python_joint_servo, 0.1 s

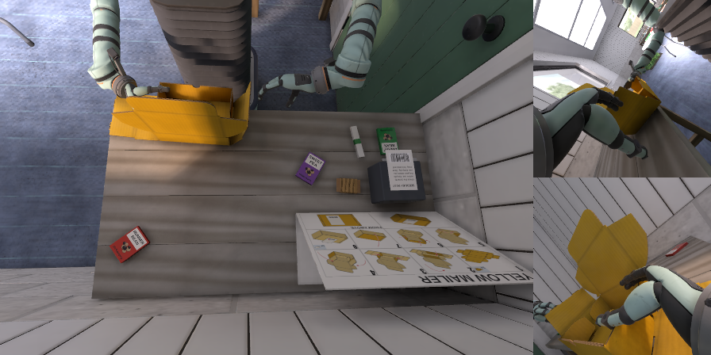R joints 8 10 -5 95 118 -51 5, 467 -81 833, 3 100 0, 99 -3 14, 64, tips 19 3 105, 18 79 106, 5 80 105. L joints 24 52 -12 97 136 -80 -60, 464 220 859, 21 -46 -86, 6 89 -46, 77, tips 13 5 104, 17 -83 105, 3 -84 105. Torso joints 212. Base. Camera 813 144 1500, -20 7 -98, 1 100 7
right.servo_j([0.132, 0.175, -0.083, 1.661, 2.059, -0.885, 0.086])
right.gripper.move(0.064)
right.move_thumb(0.019, 0.003, 0.105)
right.move_index(0.018, 0.079, 0.106)
right.move_middle(0.005, 0.080, 0.105)
left.servo_j([0.421, 0.907, -0.214, 1.694, 2.378, -1.400, -1.052])
left.gripper.move(0.077)
left.move_thumb(0.013, 0.005, 0.104)
left.move_index(0.017, -0.083, 0.105)
left.move_middle(0.003, -0.084, 0.105)
torso.move(0.212)
base.move(0.000, 0.000, 0.000)

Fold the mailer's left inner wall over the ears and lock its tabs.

right.servo_j([0.131, 0.167, -0.077, 1.647, 2.075, -0.898, 0.066])
right.gripper.move(0.067)
right.move_thumb(0.012, 0.000, 0.105)
right.move_middle(0.004, 0.080, 0.105)
left.servo_j([0.522, 0.861, -0.252, 1.574, 2.392, -1.444, -1.080])
left.move_middle(0.003, -0.085, 0.105)
